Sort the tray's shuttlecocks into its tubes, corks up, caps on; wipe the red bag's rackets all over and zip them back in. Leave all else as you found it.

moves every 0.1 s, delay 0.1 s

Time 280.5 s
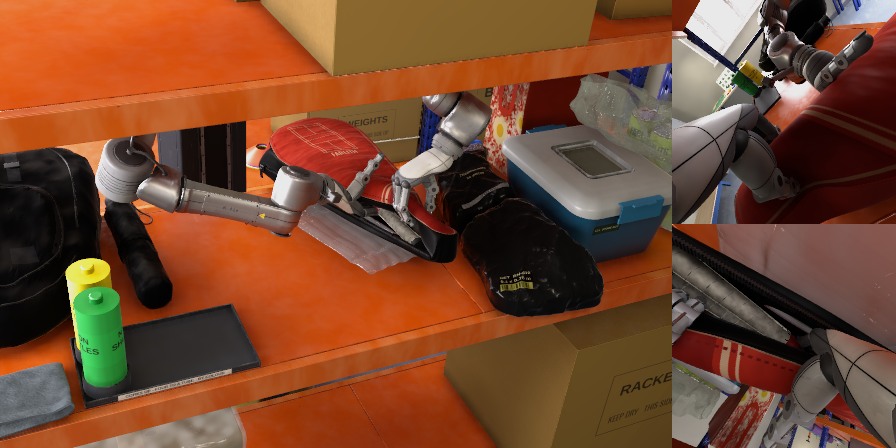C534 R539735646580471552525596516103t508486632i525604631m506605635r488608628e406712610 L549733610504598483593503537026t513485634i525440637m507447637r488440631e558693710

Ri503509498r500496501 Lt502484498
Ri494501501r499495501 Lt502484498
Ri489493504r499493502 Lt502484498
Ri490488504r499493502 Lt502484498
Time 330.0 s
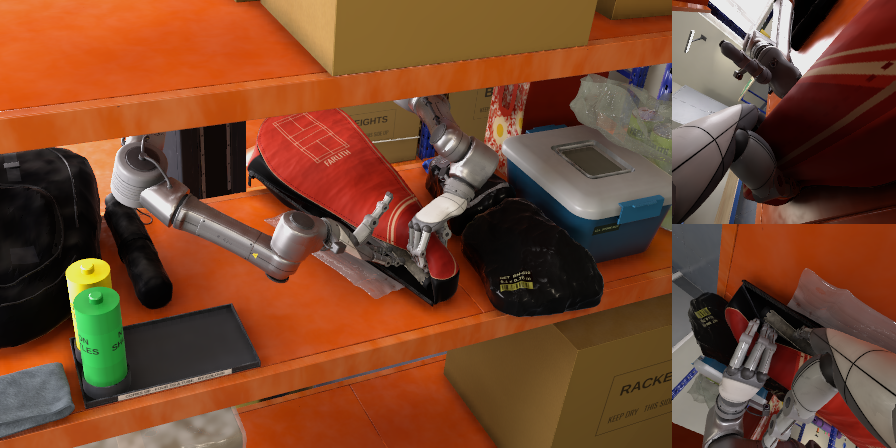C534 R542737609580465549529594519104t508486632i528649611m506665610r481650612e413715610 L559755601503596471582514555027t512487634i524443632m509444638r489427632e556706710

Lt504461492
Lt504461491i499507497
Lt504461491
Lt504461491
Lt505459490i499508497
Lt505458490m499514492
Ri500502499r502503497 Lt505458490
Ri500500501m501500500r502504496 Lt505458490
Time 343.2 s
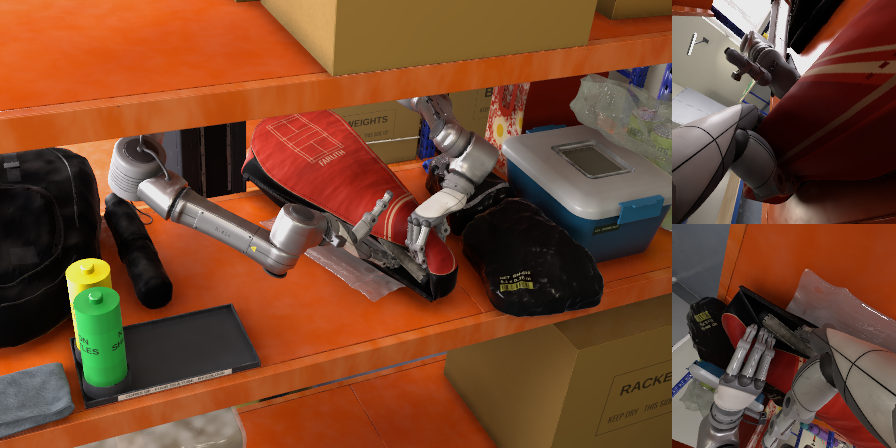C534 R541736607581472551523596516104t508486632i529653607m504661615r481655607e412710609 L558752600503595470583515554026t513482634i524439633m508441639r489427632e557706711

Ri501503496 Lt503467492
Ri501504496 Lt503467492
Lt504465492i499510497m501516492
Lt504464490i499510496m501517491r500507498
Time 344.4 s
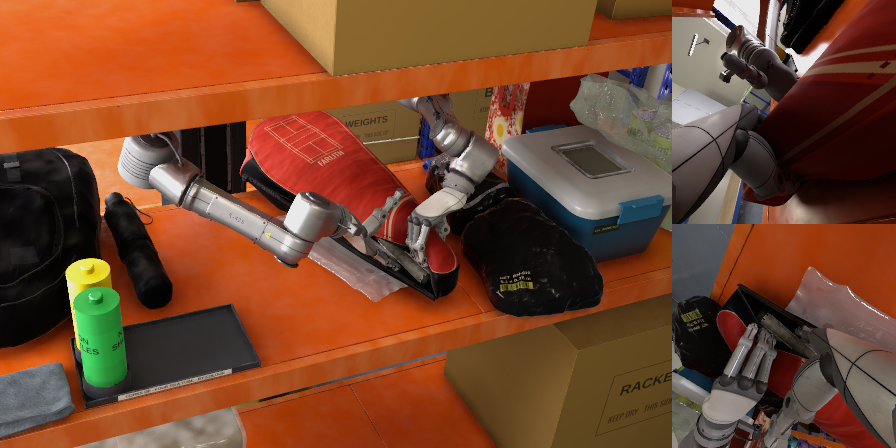C534 R545737610581486557511599508104t508486632i529655605m506660616r482655607e419702608 L558752600502595469582515555025t513482634i524440634m508441639r489428632e557706711

R503507505502499497500m500501499 Lt502477496r500504499
R501506504i499499500 Lt502476495m499513493
Ri499500499 Lt503472495i499507498m498514493
Ri499501498m500501499 Lt503468493i498509497m498515492r499506498
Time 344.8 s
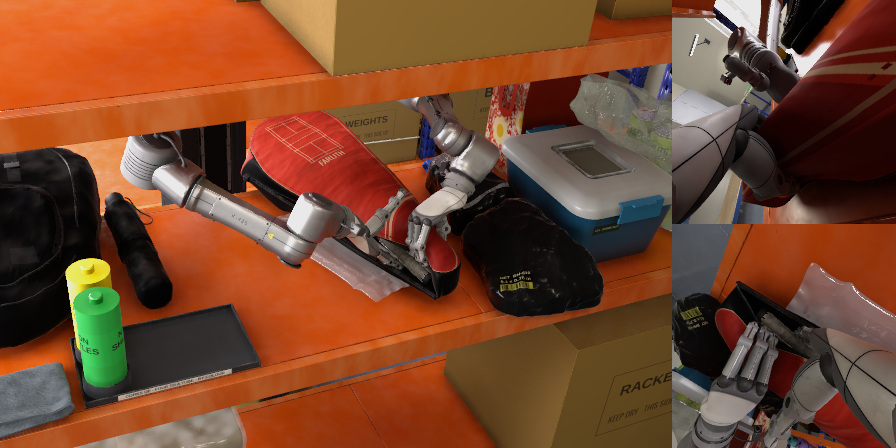C534 R546737611581485557512599508104t508486632i529652608m506660616r482654608e420703608 L558751600502595469582516554028t513484634i525438634m507441639r489428632e558706712

Lt504462490i498512495m499517491
Lt504461490i498513495r500507498
Lt504461490
Lt504462490
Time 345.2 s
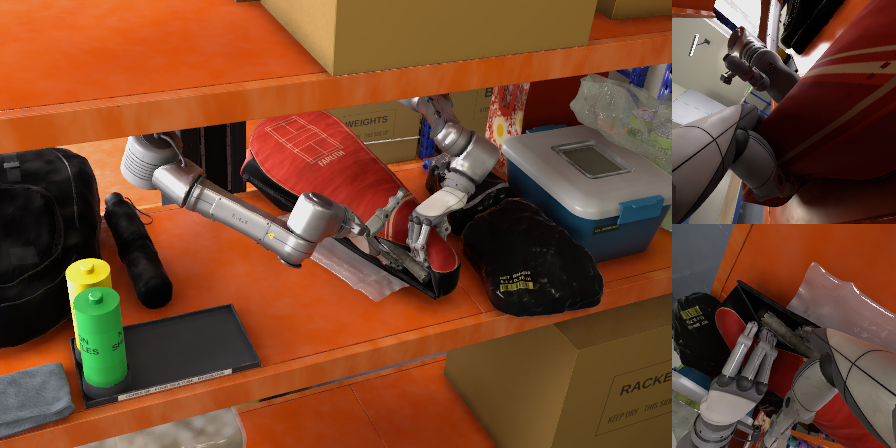C534 R547737611581485557512599508104t508486632i528653607m506660616r482654607e420703608 L559752600502595469582516554024t513483634i524442633m510442639r489429632e558706712

Lt504463491i499508497
Lt504465491i499507497m495515492
Lt503468493i500506498m495514493
Lt503470494i500505499
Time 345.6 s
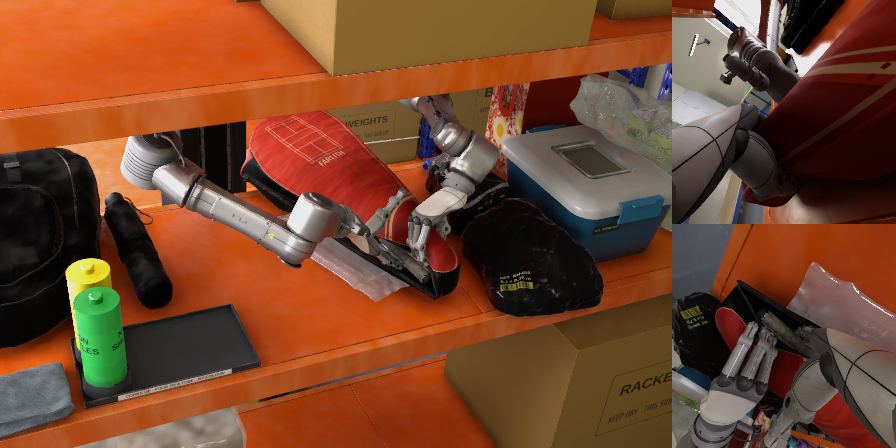C534 R547737611581485557512599508104t508486632i528653607m506660616r482654607e420703608 L558752600502595469582516554025t513483634i523442633m507442639r489429632e558706712

Lt503472494i500504499m500514493r499505498
Lt503473495m501513493
Lt503473495i499505498
Lt503474495i499505498r500504499
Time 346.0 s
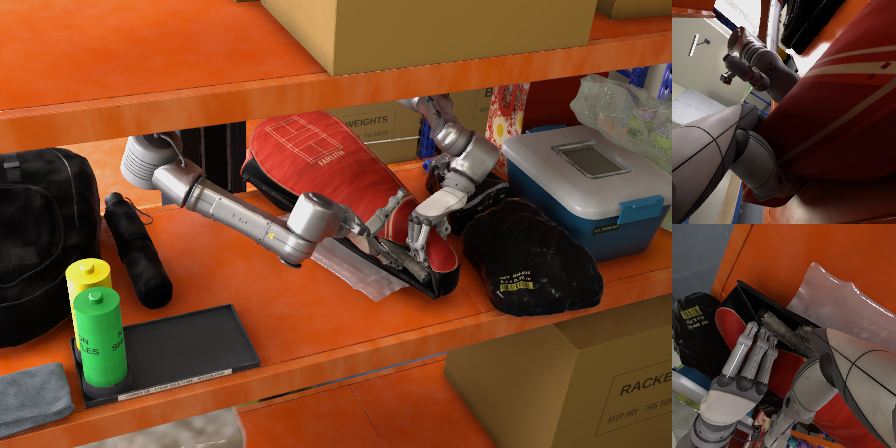C534 R547737611581485557512599508104t508486632i528653607m506660616r482654607e420703608 L558751600502595469582516554026t513483634i524440634m508442639r489429632e557706711

Lt503473495
Lt503470494i499507498m498514493
Lt504466492i499510497m497515492r499506498
Lt504465491i499510496
Lt504465492
Lt504466492
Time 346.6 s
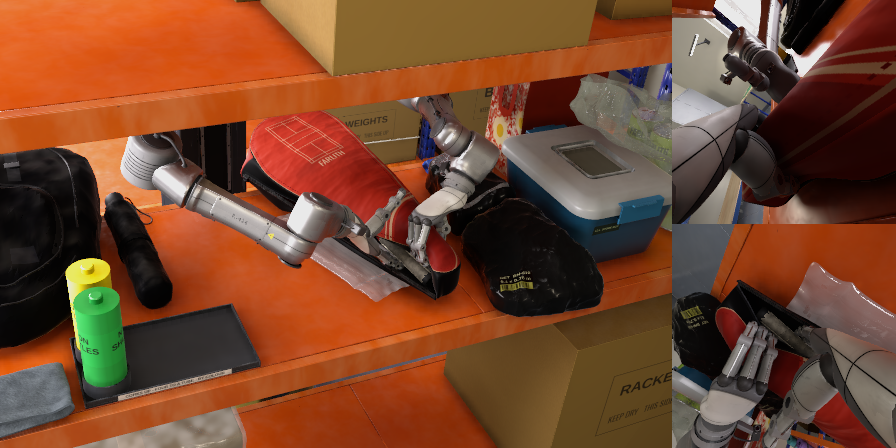C534 R547737611580485557512599508104t508486632i528653607m506660616r482654607e420703608 L558752600502595469582516554025t513483634i524441633m505442639r489429632e558706712

Lt504465491
Lt504465492m501515492
Lt504465492
Lt504466492
Lt503468492i499506498
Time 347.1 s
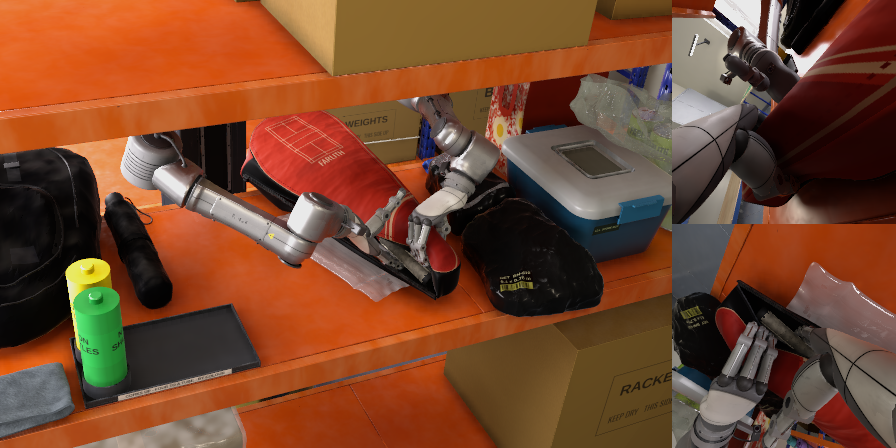C534 R547737611581485557512599508104t508486632i528653607m506660616r482654607e420703608 L558751600502595469582516554025t513483634i524442633m507442639r489430632e557706711

Lt503469493
Lt503469493m499514492
Lt503470494m499514493r500504499
Lt503471494i500505499
Lt503471494
Lt503471494
Lt503472495i499506498m499514493
Lt503473495i499505498
Lt503473495m499513493
Lt503473495
Lt503470494i499508498m498514493r499505498
Lt504467493i499509497m498515492r499506498
Lt504466492i499510496
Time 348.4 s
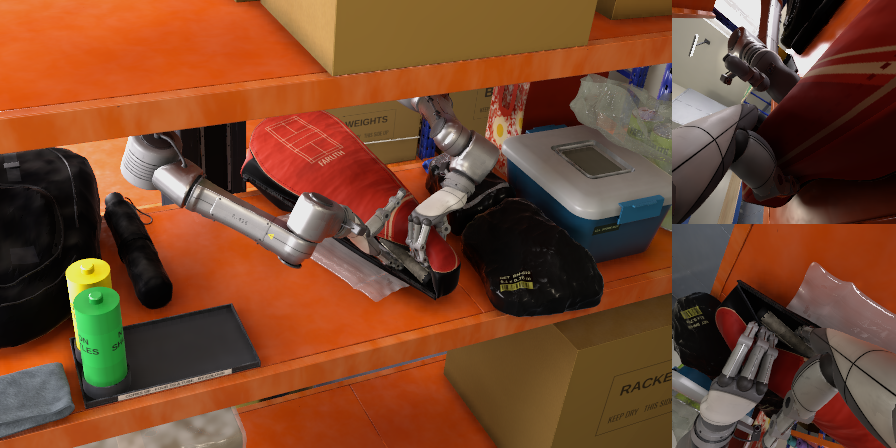C534 R547737611580485557512599508104t508486632i528653607m506660616r482654607e420703608 L558751600502595469582516554027t513483634i524439634m508442639r489429632e558706712

Lt504466492m497515492
Lt503467492i499508497
Lt504467492
Lt504467492
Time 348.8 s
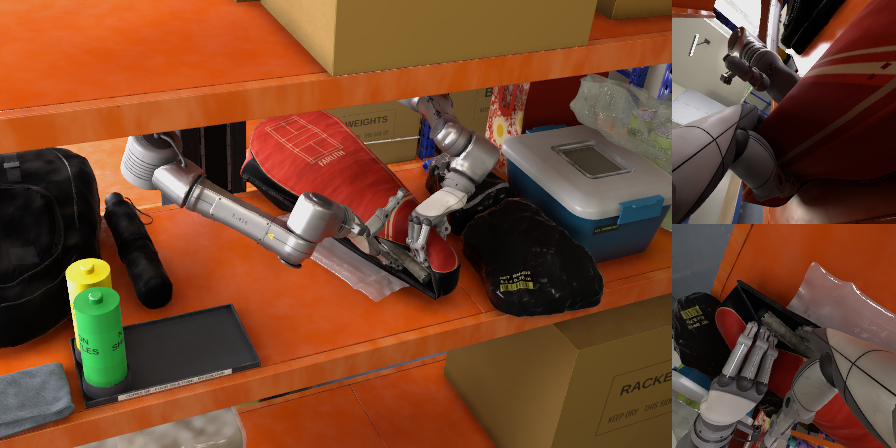C534 R547737611580485557512599508104t508486632i528653607m506660616r482654607e420703608 L558751600502595469582516554025t513483634i524441633m507442639r489430632e558706712

Lt503467492
Lt503468492
Lt503468493i499507498
Lt503469493
Lt503469494i499506498
Lt503470494m499514493r500505498
Lt503471494i499506498
Lt503472494i500505498
Lt503472494
Lt503470494i500506498
Lt503468493i499507497
Lt504466492i499509497m499515492
Lt504466492
Lt504465492
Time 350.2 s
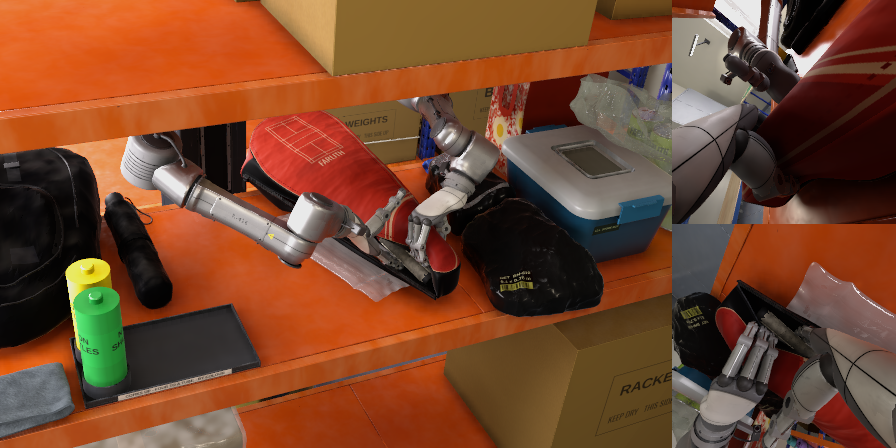C534 R547737611580485557512599508104t508486632i528653607m506660616r482654607e420703608 L558751600502595469582516554026t513483634i524440633m508442639r489429632e557706711

Lt504466492m496515492
Lt504467492
Lt503468493i499506498m495514493
Lt503469493m496514493
Lt503469494
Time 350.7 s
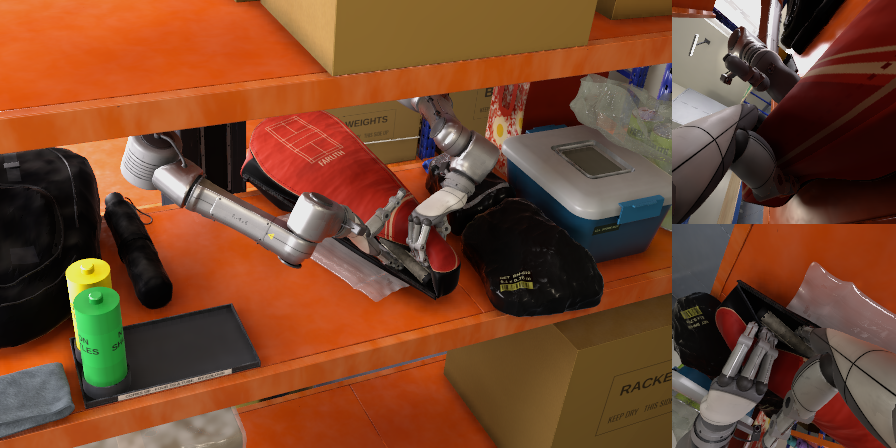C534 R547737611580485557512599508104t508486632i528653607m507660616r482654607e420703608 L558752600502595469582516554025t513483634i524441633m509442639r489429632e558706711

Lt503470494i499506498
Lt503470494
Lt503470494i499505498
Lt503471494m498514493
Lt503471494r500504499
Lt503470494
Lt503467493i499508497m499515492r500505498
Lt504466492
Lt504466492
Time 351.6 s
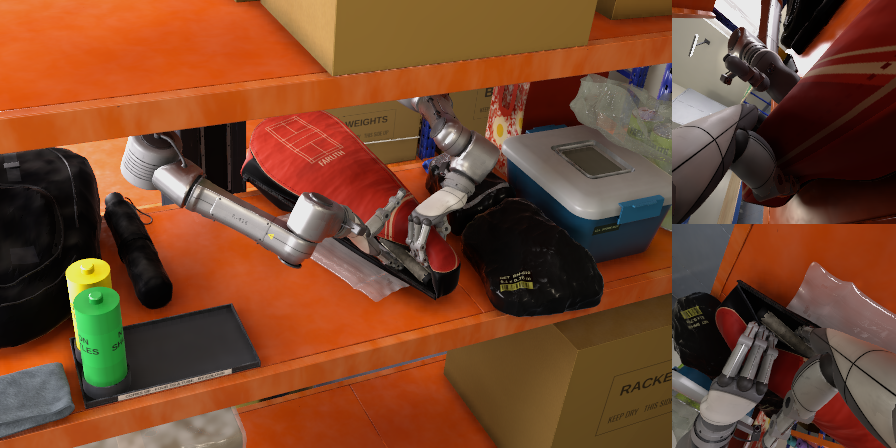C534 R547737611580485557512599508104t508486632i528653607m507660616r482654607e420703608 L558751600502595469582516554026t513483634i524440633m506442639r489429632e558706711

Lt504466492i499508497
Lt504465492m500516492
Lt504465492i499508497
Lt504465492
Lt504466492
Lt503468493i499507498m499515492
Lt503469493
Lt503469493i499506498
Lt503470494r499504499
Lt503471494m498514493
Lt503471494i500506498
Lt503471494r499505498
Lt503471494
Lt503471494i499506498
Lt503471494
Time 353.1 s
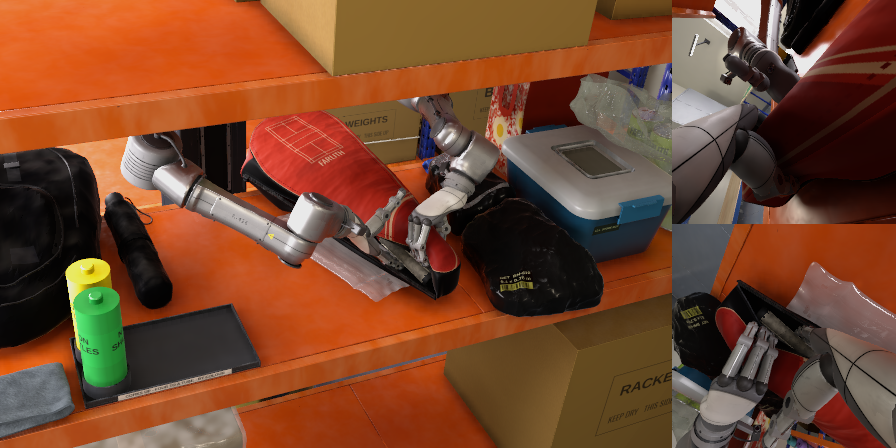C534 R547737611580485557512599508104t508486632i528653606m507660616r482654607e420703608 L558751600502595469582516554026t513483634i524440634m508442639r489430632e558706712

Lt503471494
Lt503471494
Lt503471494
Lt503471494
Lt503471494
Lt503471494
Lt503471494
Lt503471494
Lt503471494
Lt503471494
Lt503471494
Lt503471494
Lt503471494
Lt503471494
Lt503471494
Lt503471494
Lt503471494
Lt503471494
Lt503471494
Lt503471494
Lt503471494
Lt503471494
Lt503471494
Lt503471494
Lt503471494
Lt503471494
Lt503471494
Lt503471494
Lt503471494
Ri500494507m499488509r503487512 Lt503471494
Rm499488510 Lt503471494
Rr503487511 Lt503471494
Ri500499501r503485510 Lt503470494
Ri499501499m499496503r504484511 Lt503468493i499507497
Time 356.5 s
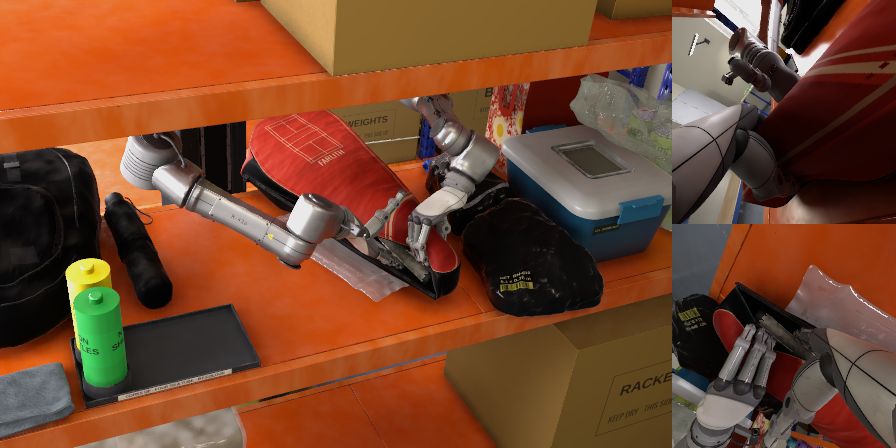C534 R546738611581486557511599508104t508486632i528649611m507654622r483647615e420703608 L558751600502595470582515555026t513484634i524440634m508442639r489429632e558705711

Ri500496504m499496502r504483511 Lt503468493m498514492
Lt504467493
Rr500496502 Lt504466492i499508497m498515492
Rr501494503 Lt504464491i499509497
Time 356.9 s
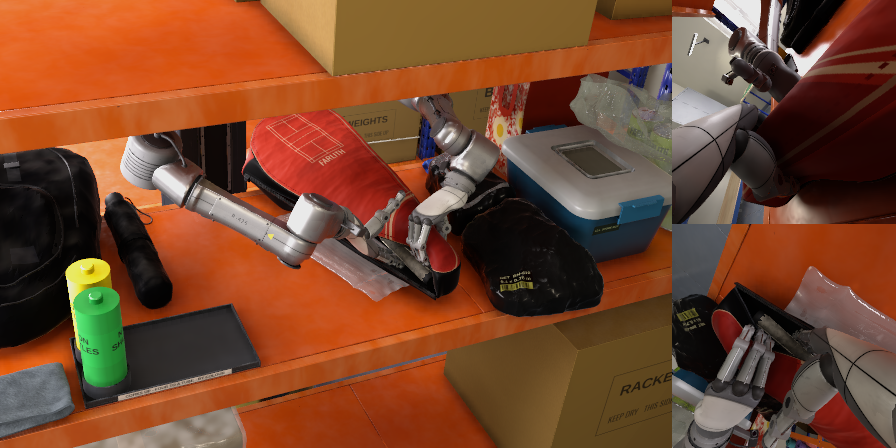C534 R546738611581487558511599508104t508486632i528647614m507651624r484644617e420702608 L559751600503595470582515555026t513484634i524440633m508442638r489429632e558705711

Ri500496503r501492505 Lt504464491
Ri500494505r502488508 Lt504464491
Rr502487509 Lt504465492
Lt504465492i499507498
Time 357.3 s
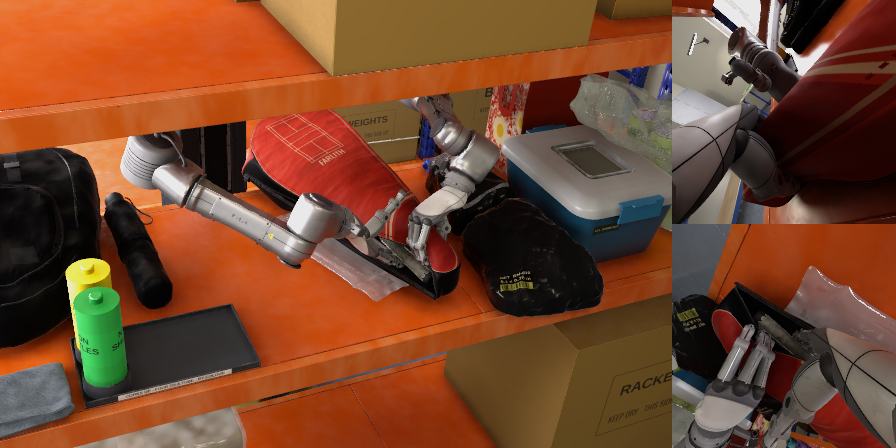C534 R546738611581487557510599508104t508486632i528647613m507652623r484644616e420702608 L559751600503595470582515555025t513483634i524442633m510443638r489430632e558705711

Lt504466492
Lt503468493i499506498m495513493r500504499
R499501501 Lt503470494i499505498m496513494
R497501499504500495500 Lt503471495m497513494
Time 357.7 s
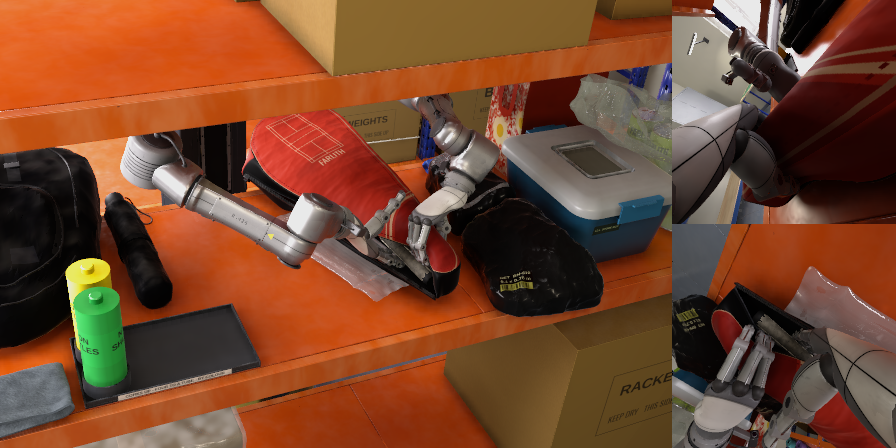C534 R546739611581487557510599508104t508486632i528646614m507651624r484643617e420702608 L559751600503595470582515555026t513484634i524441633m509443638r489429632e557705711

R495501498505500494500 Lt503470494
R494501497505500493500 Lt503470494
R493501496505500494500 Lt503468494
R493501495504500494500 Lt504465492i499509497m497515492r499506498
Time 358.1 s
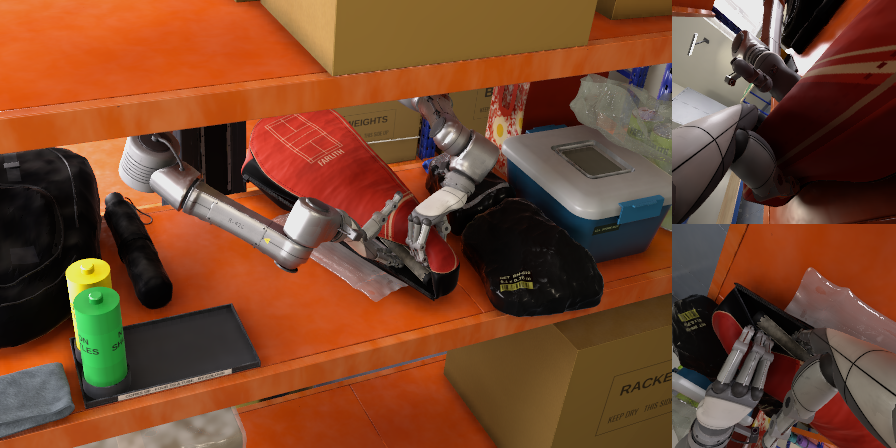C534 R545738610580483557514598511104t508486632i528645615m507650624r484642618e419705608 L558751600502595470582515555027t513484634i524440634m508442639r489428632e557705711

R493501494504500494500 Lt504463491i499510496
R492502494504500494500 Lt504463491
R491502493504500494500 Lt504462491i499511496m499516492
R491501492504500495500 Lt504461490
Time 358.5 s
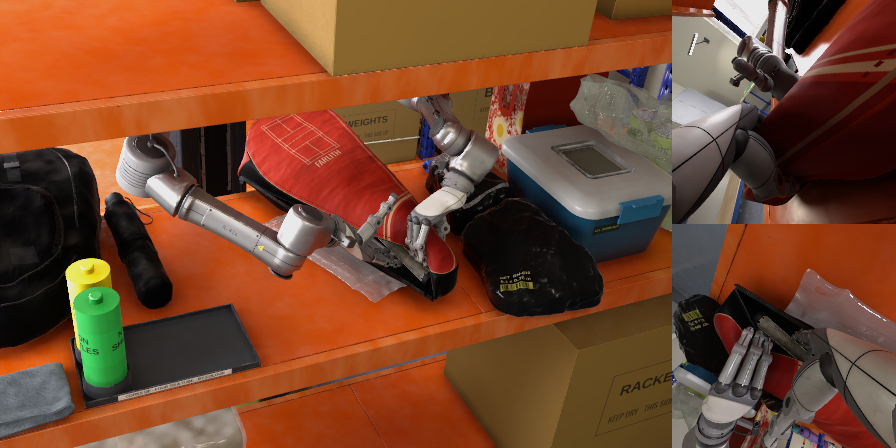C534 R543738608579477556518597515104t508486632i528645615m506651624r484642618e417708609 L558751600502595470582515555026t513483634i523440633m507442639r489428632e557705711

R490501492503500495500i500496504r501499501 Lt504462490
R490501492503500495500i500495505r502498502 Lt504465491i499509497m495515492
R491502493503501495500i500494505r503497503 Lt503467492i499508497r500505498
Ri500492507r504493505 Lt503470493i499507498m496515492
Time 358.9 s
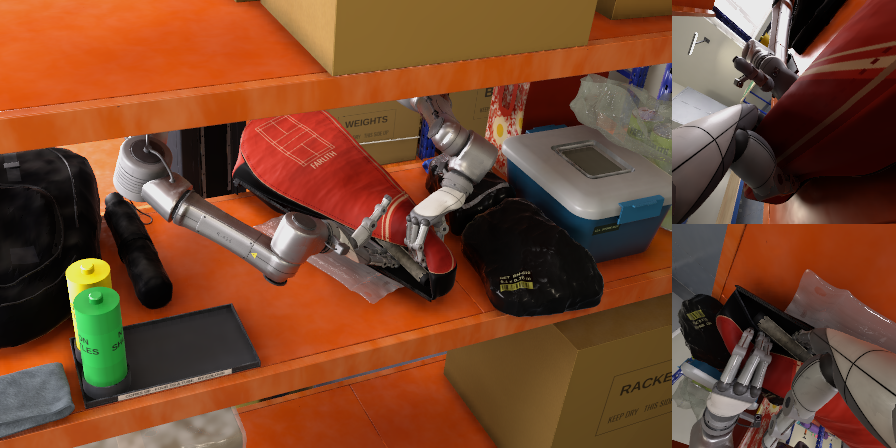C534 R540737606578471555522596519104t508486632i528646615m506653623r483644617e415711609 L557751600502595470582515555024t513482634i524441633m510441639r489428632e557705711

Rm501497501r504491506 Lt503471494i500506498r500505498
Ri500494505m501498501r504490505 Lt503472494m498514493
Lt503473494i500507498r499504499
Lt503473495
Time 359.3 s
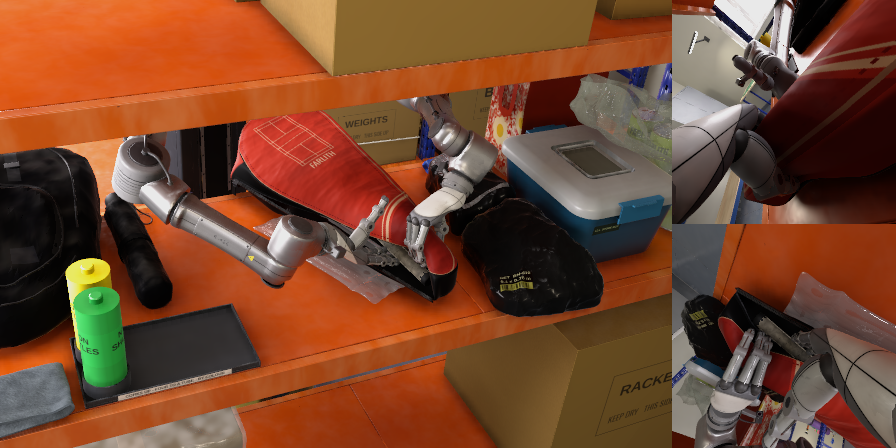C534 R539737605578469554524595520104t508486632i528643617m505652624r485640620e414712609 L558751600502596470582515555026t513482634i524438634m509442639r489427632e557705711

Lt503473494
Lt503470494i499510497m497514493r500505498
R497503498 Lt503470494r500506498
Lt503468492i499511496m498515492
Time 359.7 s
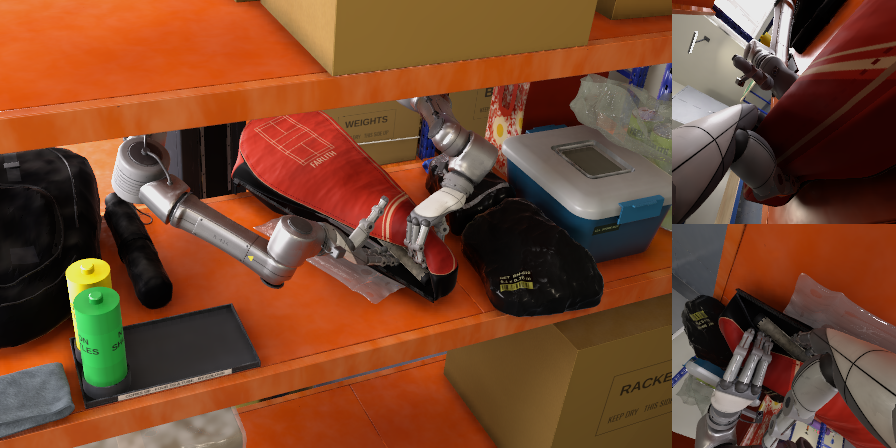C534 R539737605578469554524595520104t508486632i527642618m505652624r487638620e414712609 L558752600502596471582515555026t513482634i524437634m508442639r489427632e557705711

Ri500496503r495506497 Lt504467492i499512496m499515492
Ri500496503r492507496 Lt504466492
Ri500496503r490508495 Lt504466491m498515492
Ri500496503r493507495 Lt504466491m499515492
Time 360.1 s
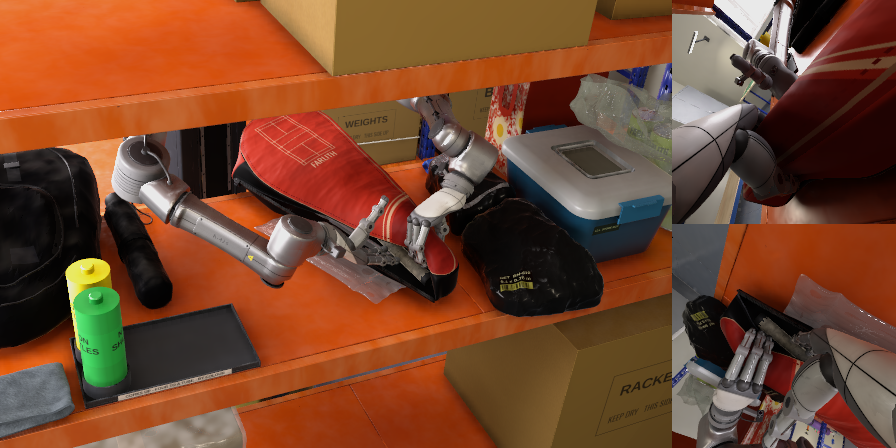C534 R539737605578469554524595520104t508486632i527640619m504652624r484640619e414712609 L558752600502596471582515555024t513481634i524438634m507442639r489427632e557706711

Rr502501500 Lt503468492
Rr506497502 L502493504494502503500t503469493i499510497
L502492504491502506500t503471493i499509497m499514493
L502491504489501509500t503472494i499508497
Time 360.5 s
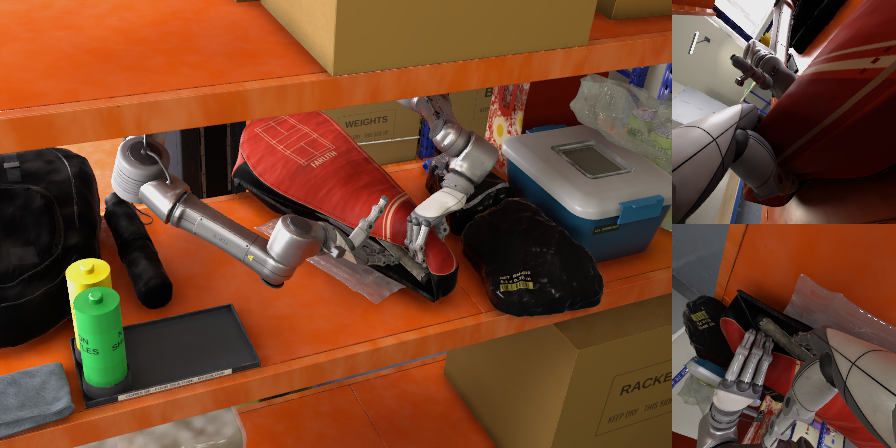C534 R539737605578469554524595520104t508486632i527640620m504652624r481644617e414712609 L558752600501595470582517555024t513481634i524439634m507443639r489428632e557706711

L502490503488501511500t503474494m498513493
L501490503488502510500t503474495i499507498m498512494
L500490503489502509500t503472494
Ri500496503r501499501 L500490504491501506500t504467493i499510497m499513493
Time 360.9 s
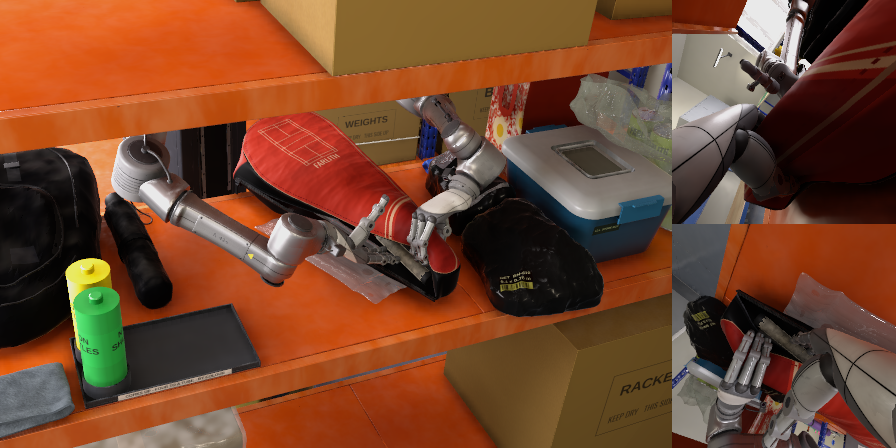C534 R539736605578469554524595520104t508486632i527640620m505653624r484642618e414711609 L558751600490591460579532553026t513484634i524438634m507444638r490428632e559710714

Ri500495504 L501491504493501504500t504464492i499512496r499506498
Ri500494504m501498501 Lt504463491
Ri500494504 Lt504463491
Lt504464491
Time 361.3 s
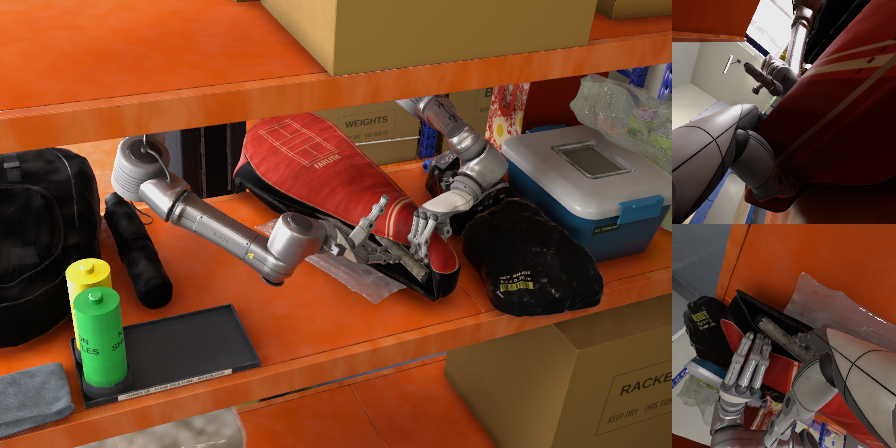C534 R539736605579470554523595519104t508486632i527638622m505653624r484641619e414711609 L558751600486589457577537552026t513484635i524438634m508445638r489428632e560712716

Rm501499500 L500491503t504464491
Lt504465492
Lt504465492i499510496
R496507502 Lt504466492
R494506505 Lt504467493i499509497
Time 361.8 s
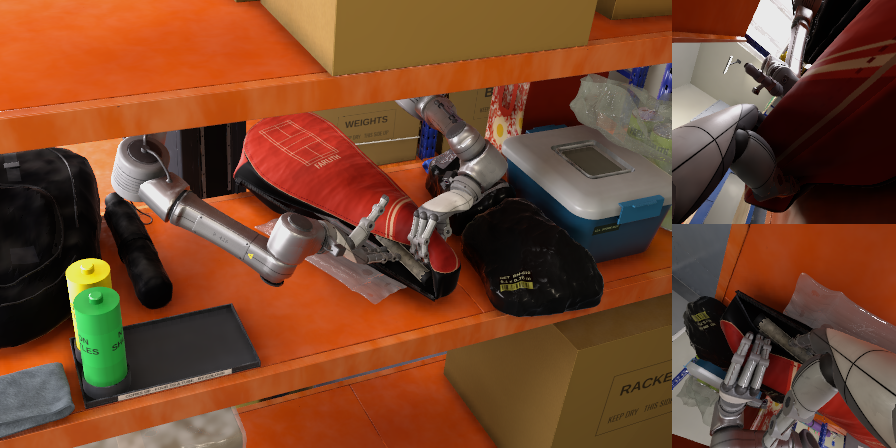C534 R539736605579470554523595519104t508486632i527635624m505652624r485641619e414711609 L558751600486589457577537552025t513484634i524439634m508445638r489428632e560712716

R493506507 Lt504467493
R493506508i499499501 Lt504466492
R493505509 Lt504467493m498511494
R493506509 Lt504467493
